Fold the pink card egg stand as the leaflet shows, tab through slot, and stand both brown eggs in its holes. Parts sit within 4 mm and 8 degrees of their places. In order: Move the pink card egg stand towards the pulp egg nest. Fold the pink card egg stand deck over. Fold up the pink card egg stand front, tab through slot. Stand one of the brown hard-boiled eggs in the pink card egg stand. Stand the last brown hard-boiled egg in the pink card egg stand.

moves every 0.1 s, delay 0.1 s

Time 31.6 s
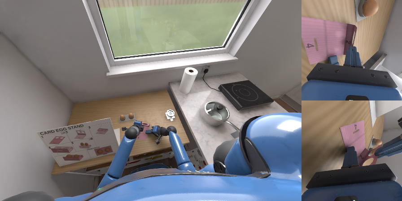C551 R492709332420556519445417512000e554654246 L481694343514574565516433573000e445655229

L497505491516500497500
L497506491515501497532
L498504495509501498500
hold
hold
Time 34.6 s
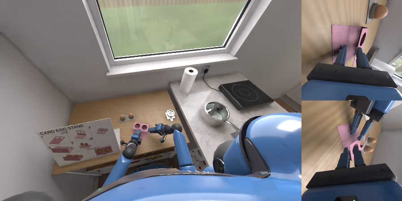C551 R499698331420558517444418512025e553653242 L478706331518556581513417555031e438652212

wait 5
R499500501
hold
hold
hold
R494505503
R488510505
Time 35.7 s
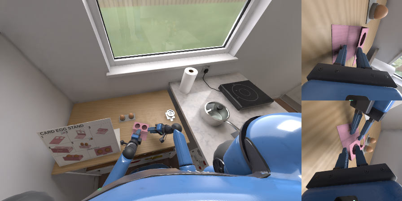C551 R498698331420557517444418512025e553653242 L478706331518556581513417555031e438652212

R485512505
R484512504
R488509503
R492506502
R496507501
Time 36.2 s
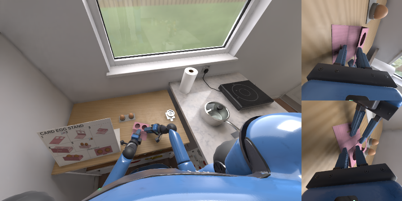C551 R491704333420558517444418512025e554654247 L478706331518556581513417555031e438652212

R499508500
R500507500
R500506500
R500506500500500500500 L499502499
L499499498
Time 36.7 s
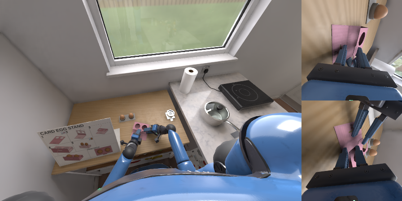C551 R490706334419556518445417512024e554654248 L478706331518556581513417555031e438652213

L498495493
L497492489499500500497
L497488486498500500500
L497488485495500501492
L498492492490500502500
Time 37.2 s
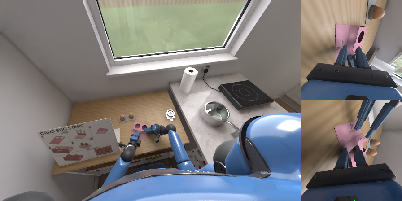C551 R490706334419556518445417512024e554654247 L477701325517559579513419558024e436650208

L500497501485500503495
L501500505483500504500
L501501504482500505495
L501500504481500504500
L500499504481500504496
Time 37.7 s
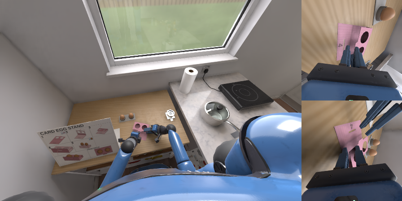C551 R490706333419556518445417512024e554654247 L477700325512580558518441578014e439652215

L500499504481500504500
L501500504482500504497
L501500504482500504500
L500499503481500505495
L500498503481500505500
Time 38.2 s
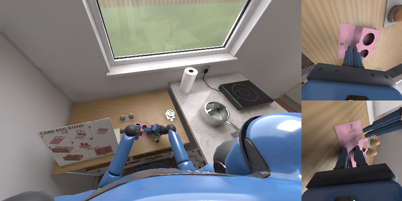C551 R490706333419556518445417512024e554654247 L477699326506596527521472594000e447655234

L500497503482500504500
L500498503486500503500
L500499502490499502500
L500499501494499501500
hold
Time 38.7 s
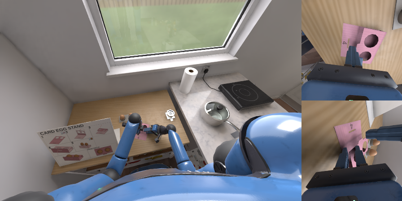C551 R490706333419556518445417512024e554654247 L477698327500600501522499598000e452653251

hold
hold
L502501510
L505501521
L507501533
L509501541
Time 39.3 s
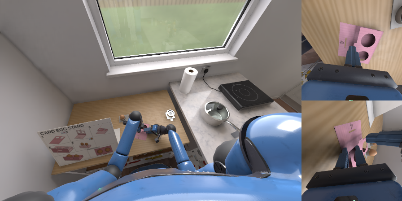C551 R490706334419556518445417512024e554654248 L478698332500600500522500598000e454651257

L510501544
L510501543501500500500
L507505534
L505511523
L502516511
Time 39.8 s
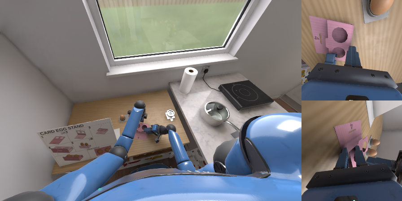C551 R490706333419556518445417512024e554654247 L483700353500600500522500598000e460643277

L500518501
L498513495
L498506492
L498502493
L498501495
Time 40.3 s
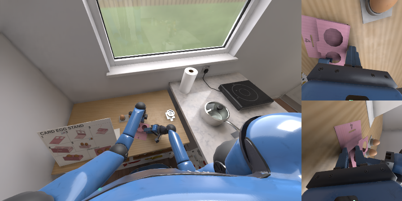C551 R490706333419556518445417512024e554654247 L483707354500600501522499598000e460642277

L499501496
L499501495
L499501496
L499501498
L500499503
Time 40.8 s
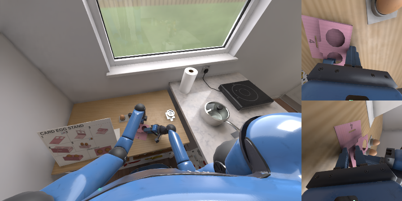C551 R490706333419556518445417512024e554654247 L483707351500600501522499598000e459644274

L501496507
L501488508
L501481503
L498483489
L494490475
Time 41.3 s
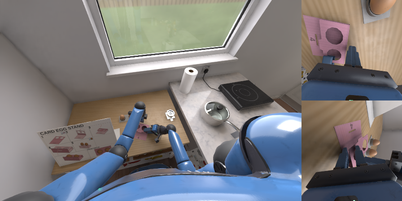C551 R490706333419556518445417512024e554654247 L483700352500600501522499598000e459644274

L491496465
L491500460
L492502458500500500500
L493504459501500500500
L498508461505500499500
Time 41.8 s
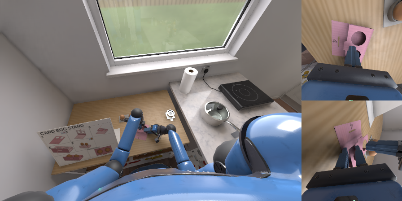C551 R490706334419556518445417512024e554654247 L479699334500600502522498598000e455651258

L505513464509500498500
L508516469510500498500
L508516475507500498500
L506515485498500500500
L503514495489500502500
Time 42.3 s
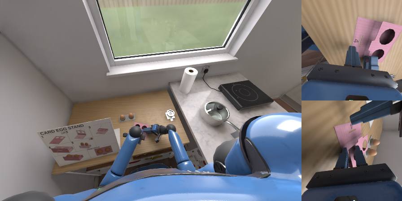C551 R490706334419556518445417512024e554654248 L482706314503599515521485597000e447655234

L501510501488500502500
L500507502490500502500
hold
hold
hold
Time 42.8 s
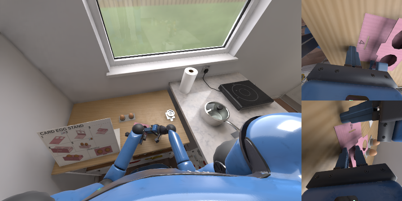C551 R490706333419556518445417512024e554654247 L482710313499600499521501598000e450654241

hold
L495496504
L490490508
L487484514
L487481520
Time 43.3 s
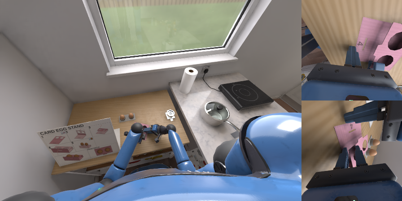C551 R490706334419556518445417512024e554654247 L480708315499600500521501598000e450654242

L494481528500500500500
L503483536
L508489542
L510495545
L510499546
